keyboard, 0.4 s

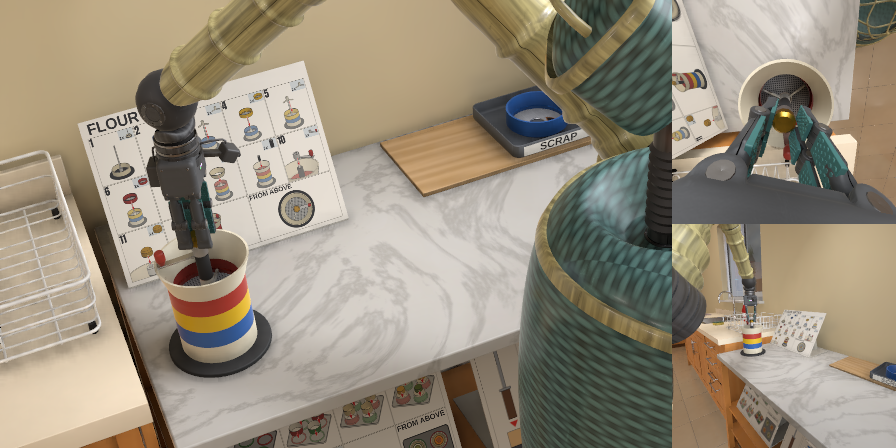R -321 979 1375, -1 100 1, -5 1 -100, 27. Camera 1208, -6 58 81, 99 11 0

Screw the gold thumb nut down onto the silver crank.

> r1 z21
